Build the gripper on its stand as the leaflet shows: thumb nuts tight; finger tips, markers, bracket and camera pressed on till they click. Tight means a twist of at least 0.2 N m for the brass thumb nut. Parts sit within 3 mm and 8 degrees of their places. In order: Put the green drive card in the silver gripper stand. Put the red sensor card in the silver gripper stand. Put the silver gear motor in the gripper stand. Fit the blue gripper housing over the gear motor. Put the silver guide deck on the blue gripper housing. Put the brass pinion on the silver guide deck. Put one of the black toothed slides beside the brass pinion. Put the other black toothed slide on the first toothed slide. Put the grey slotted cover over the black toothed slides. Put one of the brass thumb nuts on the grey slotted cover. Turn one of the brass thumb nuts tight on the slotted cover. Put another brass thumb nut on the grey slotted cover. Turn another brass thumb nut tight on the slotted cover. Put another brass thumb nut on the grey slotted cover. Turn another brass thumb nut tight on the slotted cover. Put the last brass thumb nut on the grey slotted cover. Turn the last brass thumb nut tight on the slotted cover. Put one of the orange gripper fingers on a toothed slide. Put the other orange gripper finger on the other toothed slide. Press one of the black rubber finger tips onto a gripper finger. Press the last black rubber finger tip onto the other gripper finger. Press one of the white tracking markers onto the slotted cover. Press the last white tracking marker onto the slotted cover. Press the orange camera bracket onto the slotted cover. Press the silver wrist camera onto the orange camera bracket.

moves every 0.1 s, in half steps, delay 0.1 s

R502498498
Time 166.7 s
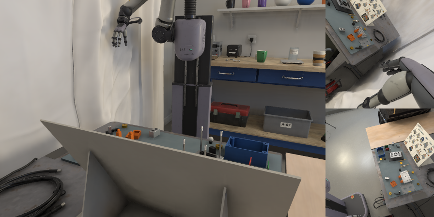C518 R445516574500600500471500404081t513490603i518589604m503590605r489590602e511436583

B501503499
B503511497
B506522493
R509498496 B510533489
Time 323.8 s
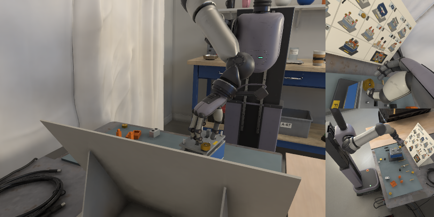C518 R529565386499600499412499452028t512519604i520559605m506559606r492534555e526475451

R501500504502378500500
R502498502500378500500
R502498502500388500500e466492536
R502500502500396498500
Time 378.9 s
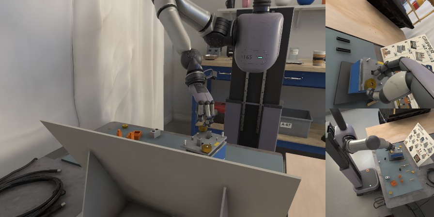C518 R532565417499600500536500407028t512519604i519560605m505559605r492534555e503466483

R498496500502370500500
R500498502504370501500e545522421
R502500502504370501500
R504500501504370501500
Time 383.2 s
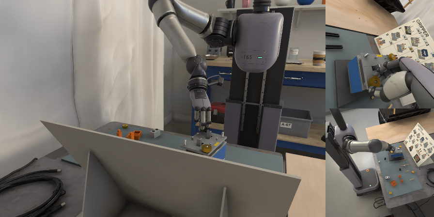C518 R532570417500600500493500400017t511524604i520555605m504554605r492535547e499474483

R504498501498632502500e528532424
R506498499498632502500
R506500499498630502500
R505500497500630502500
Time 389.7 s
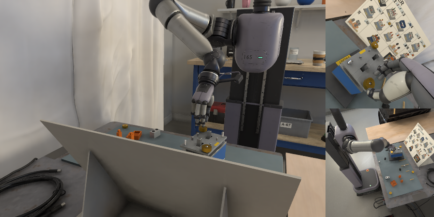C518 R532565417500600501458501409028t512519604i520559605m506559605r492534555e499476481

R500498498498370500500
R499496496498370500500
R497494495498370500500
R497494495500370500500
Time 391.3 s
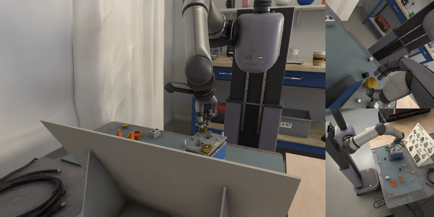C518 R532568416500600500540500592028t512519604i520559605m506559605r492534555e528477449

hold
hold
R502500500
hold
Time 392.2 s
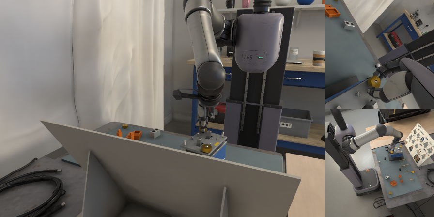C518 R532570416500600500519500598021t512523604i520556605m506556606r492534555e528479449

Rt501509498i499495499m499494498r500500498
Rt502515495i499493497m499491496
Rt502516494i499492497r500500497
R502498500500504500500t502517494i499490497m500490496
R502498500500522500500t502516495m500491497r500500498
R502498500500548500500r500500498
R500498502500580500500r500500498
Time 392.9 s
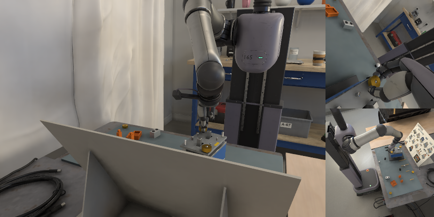C518 R532570416500600500523500597017t512524604i520555605m505554605r492534552e527479449

R500498502500608500500
R500498502500624500500r500500498
R500498502500630500500
R500498502498630500500
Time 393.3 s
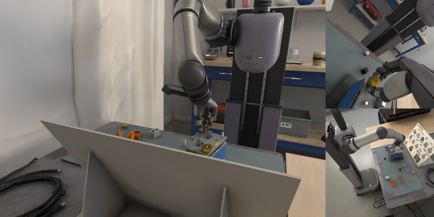C518 R532570416499600500572501569017t511524604i521554605m505554605r492534550e520479454

R502498502498632500500t503517495r500501498
R502498502498632500500e457458569
R502498502498632498500
R502498502500632498500
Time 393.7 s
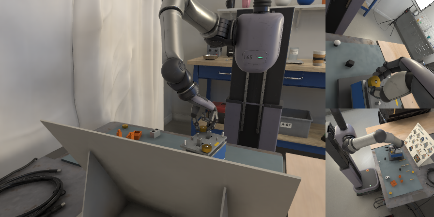C518 R532570416499600499600501496017t511524604i521554605m505554605r492535548e510473465

R502498502500632498500t504517495r500501499
R504498503500632500500
R504498503500630500500
R504498503500630500500e457536552
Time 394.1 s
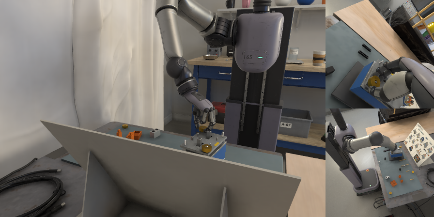C518 R532570416500600500566500425017t512524604i521554605m505553605r492536547e505468477

R504498503500630500500
R504498503500630500500
R504498503500630502500
R506498501500630502500
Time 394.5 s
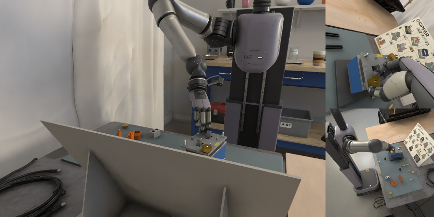C518 R532570416500600500493500400017t512524604i521554605m505553605r492536547e498475483

R506498501498630502500e535530417
R506498499498630502500
R504498499498630502500
R504498499500630502500
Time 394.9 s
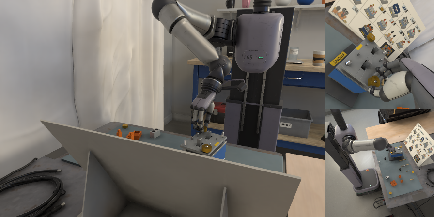C518 R532570417500600500424500435017t513524604i521554605m505553605r492536547e503480470

R505498497500632502500
R505498497500632500500e535544450
R505498497500630500500
R502500498500630500500
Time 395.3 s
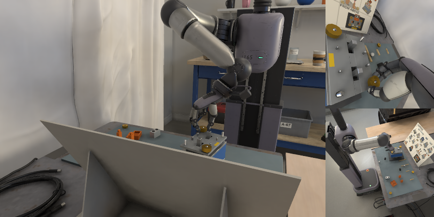C518 R532570417500600500400500510017t513524604i521554605m505553605r492536547e511486459

R502500498500630500500
R502498498498630500500
R500498498498630500500
R500498498500632500500
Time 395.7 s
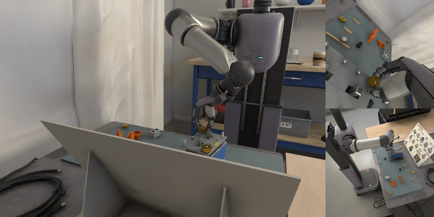C518 R532570416500600500437500578017t513524604i521554605m505553605r492536547e513494455

R500498500500632500500
R500500500500632502500
R500500500500630502500
R500498502500630500500
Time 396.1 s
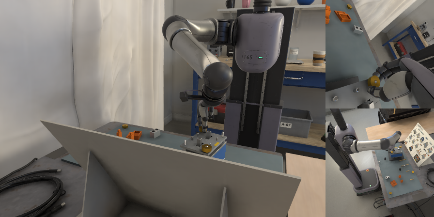C518 R532570416500600500512500599017t512524604i521554605m505553605r492536547e511499457

R500498502498630500500
R500500502498632500500e437508577
R499500504498632500500
R499500504498632500500
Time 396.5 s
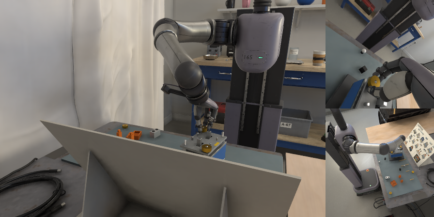C518 R532570416499600500579501561017t512524604i521554605m505553605r492536547e502500466

R499498504498628500500t503517494i498490497m500493497
R501498504498610500500
R502498502498584498500t502513496i498493498m500494498
R504498503498550498500t501504499i499497499m500498499
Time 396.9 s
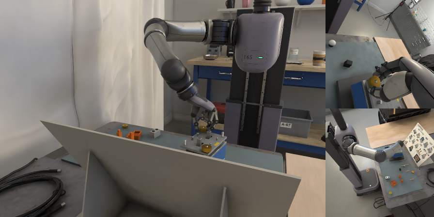C518 R532570416499600500599501489017t511524604i520554605m505554605r492536547e493498482

R504498503498524500500t501499500i500501500m500501500
Rt501498500i501502500m500502500
Rt501497500i501503500m500503500
Rt501496500i500504500m500503500
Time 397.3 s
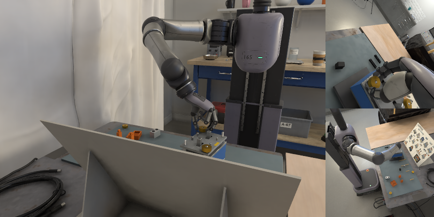C518 R532570416500600500594500467021t511522604i520556605m505556606r492536547e492497487

Rm500503500
Rr500499502
R502498500500496500500t501500500r500499504
R502490500500478500500r500498506
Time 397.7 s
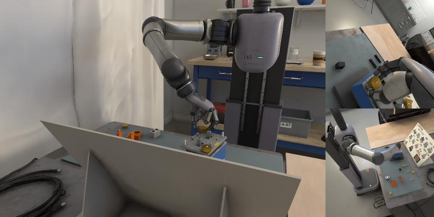C518 R532570417500600500594500467028t511519604i520560605m505559606r492536547e492497487

R502480500500454500500r500498505
R502474498500420502500r500499504
R502472498502394502500r500500503
R503480496502378500500
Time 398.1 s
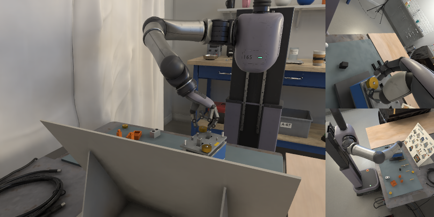C518 R531568417500600499600500491028t512519604i520560605m505559606r492533553e493497483

R502488498502372500500
R504496499502370500500
R504498501502370500500
R504498501502370500500
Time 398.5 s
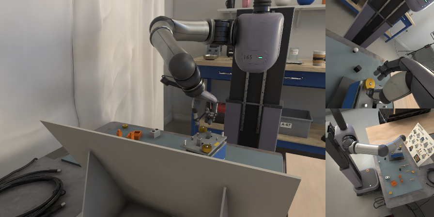C518 R532565416500600499579501562028t512519604i520560605m505559606r492534555e501498468

R504498499500370502500
R504498499500370502500
R504498501500370502500e537468467
R502498500502370502500
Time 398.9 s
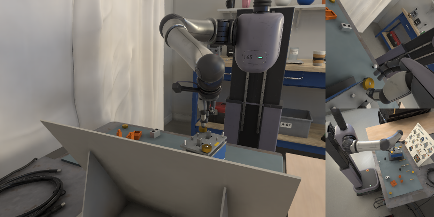C518 R532565416500600499512501599028t512519604i520560605m505559606r492534555e510496458

R502498500502370502500
R502498500502370500500
R504498503502372500500
R504498503502372500500
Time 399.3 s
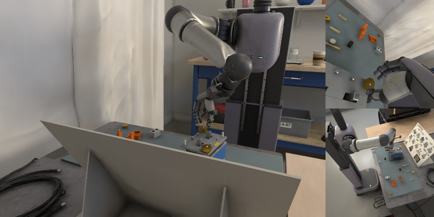C518 R532565416500600499437500578028t512519604i520560605m505559606r492534555e514490455

R504498503500372500500
R502498502500372500500
R502498502500372500500
R502498502500370500500
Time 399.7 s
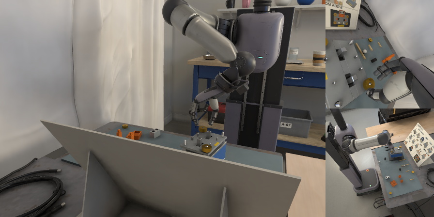C518 R532565416500600500401500511028t512519604i520560605m505559606r492534555e511483460

R504498503500370500500e452476574
R504498503500370500500
R502498502500372502500
R502498502500372502500
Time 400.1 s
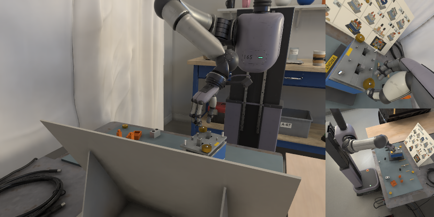C518 R532565416500600500423500437028t512519604i520560605m505559606r492534555e503478472

R502498502500372500500e466486587
R502498500500370500500
R500500498500370500500
R499498496498370500500
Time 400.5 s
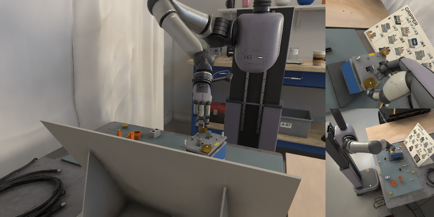C518 R532566417500600501490501400028t512519604i520560605m505559606r492534555e497475486

R497496495498372500500
R497502495500372500500
R498514500502376500500
R500524502504392501500
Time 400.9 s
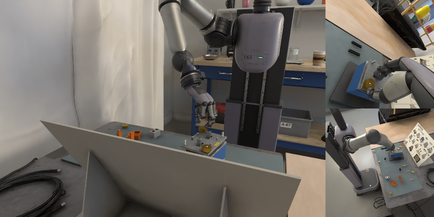C518 R532566416499600499564500423028t512519604i520560605m505559606r492534555e508463477

R502526502502418498500
R502518502502450498500
hold
hold
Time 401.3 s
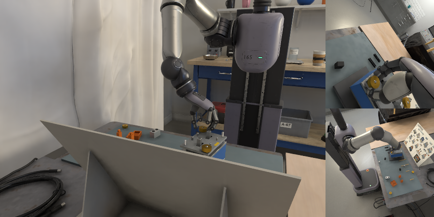C518 R531570416500600500595500468028t512519604i520560605m505559606r492534555e513468466

hold
hold
R504500499
Rt500503501i500495500m500495500
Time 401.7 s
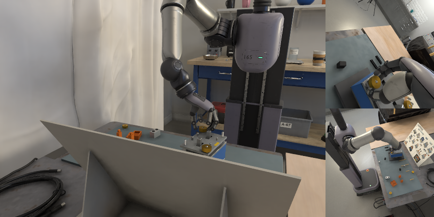C518 R531570417500600500596500470028t512519604i520560605m505559606r492534555e513468465

Rt500504501i500494500m500494500
R502500500t500504500m500494499
Rt500506500i499494500m500494500
Rt501505499i499497500m500497499
Rt501511497i499495498m500495498r500500499
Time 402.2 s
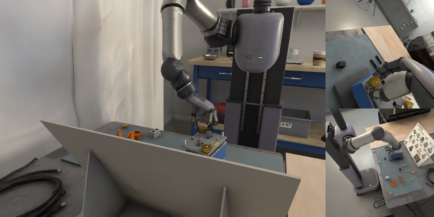C518 R532571416500600500595500470020t512522605i520554606m505554606r492534555e513468465

Rt502517494i499492497m500492496r500500497
Rt502519494i499491497m500491496
R502498500500504500500i498490497m500490496
R502498500500522500500r500500498
R502498500500548502500r500500498
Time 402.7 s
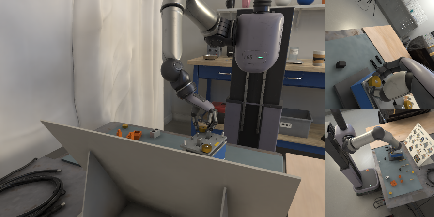C518 R532571416500600500595500470018t512524604i520554605m505554606r492534552e513468465

R502498500498584500500r500500498
R502498500498612500500
R504500501498628500500i499491497r500500498
R505502503502634500500e410578600
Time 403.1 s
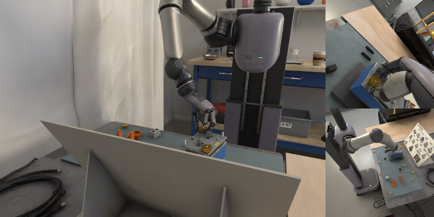C518 R532571416500600499574500432018t512523605i520554605m506553605r492534550e508467473

R503500505502636500500
R501498504502636500500t504519494i499493498m499492497r500501498
R502498502500636500500
R502498502498638502500
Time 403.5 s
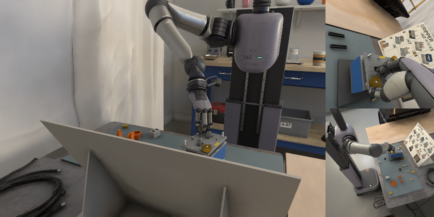C518 R532571416500600501501501400018t510524604i520553605m506554605r492534548e495481487

R504498501496636501500
R504500499498636502500t504517495i498490497m500490496r499501499e542532404
R504500499498636502500
R504498499498636502500
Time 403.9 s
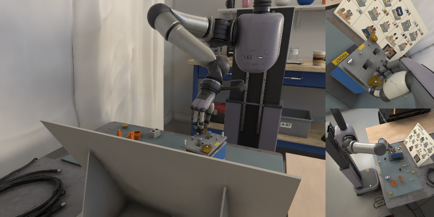C518 R532571417500600500427500432018t512524604i521554605m505554606r492535547e499488474

R504498499500636502500
R504500499500636502500
R504500499500636500500e550514445
R504498499500632500500e546502454
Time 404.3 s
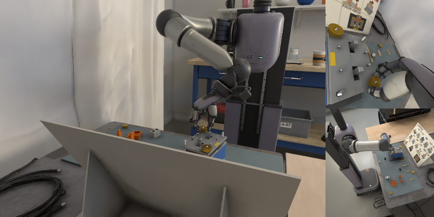C518 R532571416500600500400500508018t511523604i521553605m506553605r491536546e507494461

R504498499500614500500
R504498499500588502500t506518494i498492497e525498479
R504498501500552500500
R504498501500524500500t508518494
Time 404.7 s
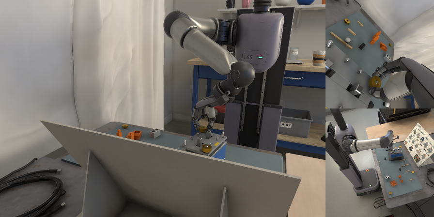C518 R532571416500600500430500571018t509524604i521553605m506555606r491536546e513495455

hold
Rt506517495m498488495
hold
R505498503500502500500t505520493i498491497m499486494r500500501
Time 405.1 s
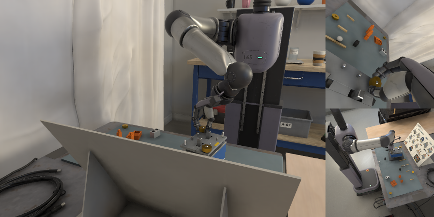C518 R532571416500600500438500578017t513524604i520552605m506555606r491536546e514494454

R505498503500512500500t506530487i497486495m499482491
R506498501500526500500t505532486i497485495m500481491
R506498501498544500500t505532485i497485494
R505498503498558500500m500481491
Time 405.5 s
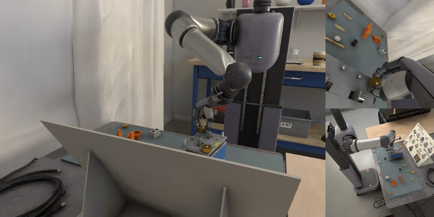C518 R531571416499600500443500582016t513525604i520552605m504555606r491536547e514494454

R504498501500556500500m496480490
R504498501500546500500
R506498501500528500500
R504498503i497484494m504485493
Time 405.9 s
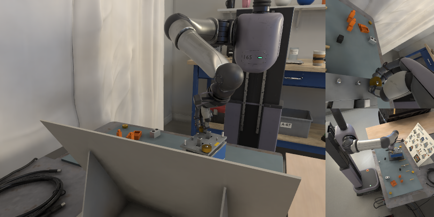C518 R531571416499600500472500596014t511526604i520552605m500552605r491536547e513497454

hold
hold
Rm504484492r500500499
R504498503500502500500
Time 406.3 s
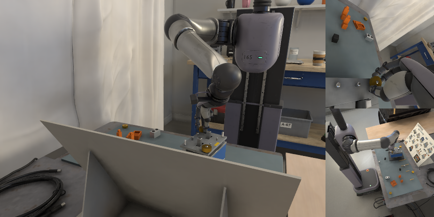C518 R532571416499600500478500598014t511526604i521552605m501553605r491536547e513497454

R504498503500512500500
R502498502498526500500
R502498502498546500500i495482492
R502498502498560500500
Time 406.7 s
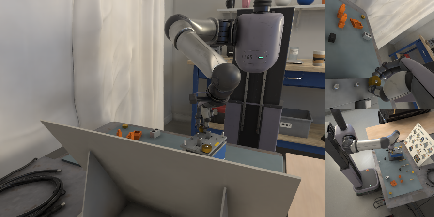C518 R532571416499600500484500599015t512526604i522553606m506554605r491536546e513497455

R502498502500558500500
R500498502500548500500t511531485m498482491
R498498500500530500500
hold
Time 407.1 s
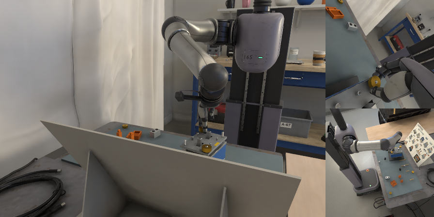C518 R532571416500600500517500599015t507525604i521553605m507554605r491536546e511499457

R500498500t515531485i497483493
hold
hold
Rt516532485
R500498500500506500500
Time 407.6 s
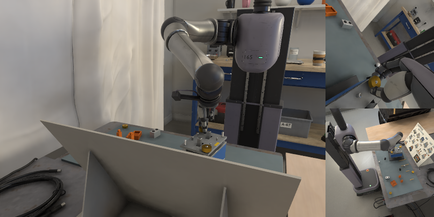C518 R532571416500600500523500597015t507526604i522552605m505553605r491536546e510499457

R500498500500518500500t517532485i495483493
R500498500498538500500
R500498500498556500500
R500498502500560500500t517532484i496482492
